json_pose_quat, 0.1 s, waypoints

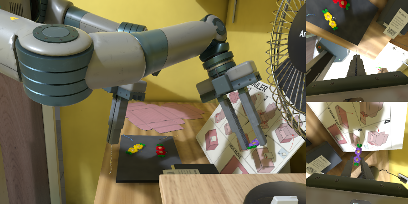R 822 -145 184, 47 -25 -85, 78 -33 53, 28. L 489 -110 132, -13 -16 -98, 77 -64 0, 2. Base. Camera 677 -667 416, -15 94 -30, 98 17 5
{"right": {"position": [0.822, -0.145, 0.184], "rotation": [0.244, 0.805, 0.524, 0.134], "gripper": 0.028}, "left": {"position": [0.489, -0.110, 0.132], "rotation": [0.046, 0.901, 0.420, -0.095], "gripper": 0.002}, "base": [0.000, 0.000, 0.000]}

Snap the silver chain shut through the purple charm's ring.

{"right": {"position": [0.762, -0.145, 0.187], "rotation": [0.217, 0.812, 0.511, 0.180], "gripper": 0.027}, "left": {"position": [0.519, -0.056, 0.154], "rotation": [0.127, 0.869, 0.450, -0.163], "gripper": 0.000}, "base": [0.000, 0.000, -0.001]}
